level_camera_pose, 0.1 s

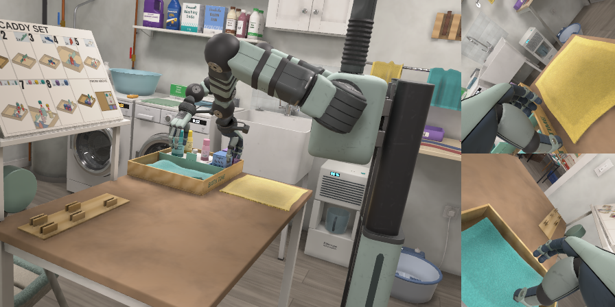R -139 349 1386, 0 100 0, -41 0 -91, 55, tips 12 5 105, 20 73 106, 5 73 105, -8 34 56. L 53 352 1302, 1 100 -1, -43 -1 -91, 55, tips 12 -5 104, 18 -73 105, 3 -73 105, -10 -74 102. Base. Camera 480, 3 25 97, 99 -12 0
R465587597500600500459500409055t500500500i500500500m500500500r500500500 L513588575501600499457499409055t500500500i500500500m500500500r500500500 B500500500

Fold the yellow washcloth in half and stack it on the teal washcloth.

Rr499500500 B446482498
